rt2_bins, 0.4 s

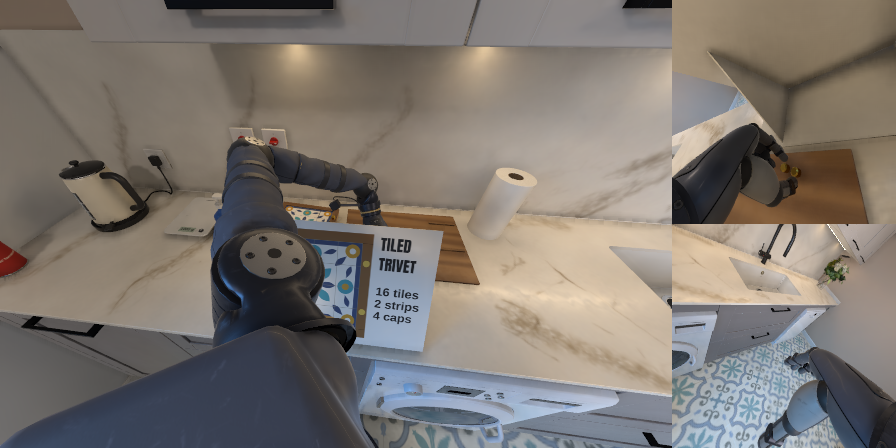R 425 -438 278, 0 0 -100, 100 0 0, 96, tips 15 -12 123, 21 106 124, 4 106 125, -13 107 122, -28 104 102. L 363 433 45, 0 0 -100, 3 100 0, 13, tips 15 -27 124, 15 -67 126, 7 -43 74, -9 -40 66, -21 -39 59. Base. Head 66 43. Camera 84 76 597, 30 67 -68, 91 -41 0

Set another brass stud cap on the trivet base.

0 128 128 128 128 128 128 0 128 128 128 128 128 128 128 128 128 128 128 128 128 128 128 128 128 117 128 128 128 219 128 128 128 128 128 128 128 128 128 128 128 128 128 128 128 128 128 128 128 128
